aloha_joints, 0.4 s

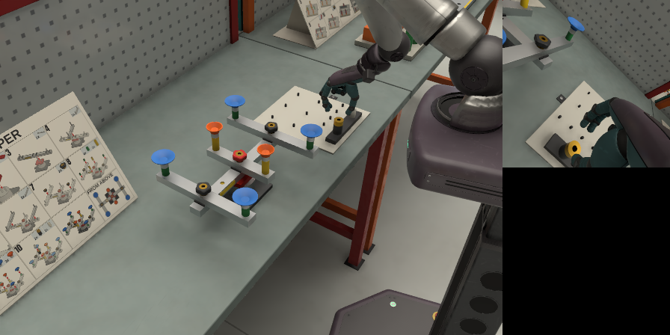R joints 13 59 -43 126 -56 -61 36, 356 -236 106, 0 0 -100, 99 -10 0, 41, tips 15 19 124, 23 75 126, 7 75 125, -10 40 67, -21 39 59. Torso joints 864. Base. Camera 165 952 909, 27 -71 -65, -94 -35 0
[0.226, 1.035, -0.745, 2.202, -0.980, -1.061, 0.630, 0.43, 0.015, 0.019, 0.124, 0.023, 0.075, 0.126, 0.007, 0.075, 0.125, -0.010, 0.040, 0.067, -0.021, 0.039, 0.059, 0.864, 0.000, 0.000, 0.000]

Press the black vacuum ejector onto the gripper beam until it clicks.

[0.261, 1.096, -0.718, 2.177, -0.919, -1.077, 0.601, 0.43, 0.015, 0.019, 0.124, 0.023, 0.075, 0.126, 0.007, 0.075, 0.125, -0.011, 0.040, 0.066, -0.021, 0.039, 0.059, 0.864, 0.000, 0.000, 0.000]
